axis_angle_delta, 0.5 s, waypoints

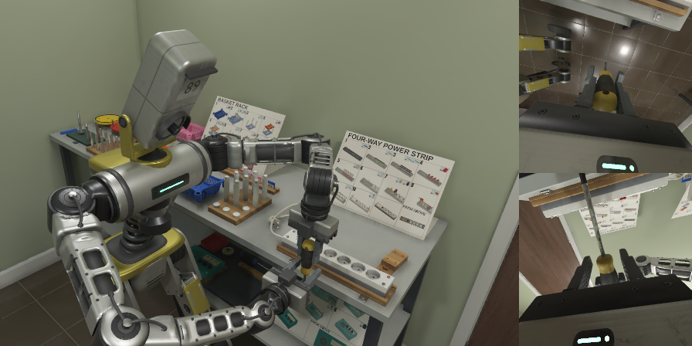R 429 164 141, 0 100 0, -100 0 -1, 50. L 430 160 188, 0 0 -100, 100 -1 0, 33. Base. Camera 774 -537 793, -53 72 -45, 79 61 5

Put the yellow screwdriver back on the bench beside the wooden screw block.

right position: 0.0 0.0 0.0; rotation: -0.01 -0.49 -0.87 0.1; gripper: 1.6
left position: 0.0 0.0 0.0; gripper: 2.3
base: 0.0 0.0 0.0
